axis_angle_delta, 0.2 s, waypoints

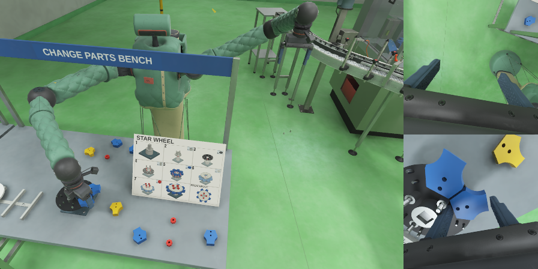R 965 -152 85, 0 0 -100, 46 89 0, 70. L 419 738 514, 0 0 -100, 0 -100 0, 110. Base. Camera 1503 354 970, -75 -2 -66, -5 100 3

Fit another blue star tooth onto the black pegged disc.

right position: 0.1 0.0 2.2; rotation: 0.23 -0.25 -0.94 0.5
left position: 0.0 0.0 0.0; rotation: 0.61 -0.80 -0.01 0.1
base: 0.0 0.1 0.0
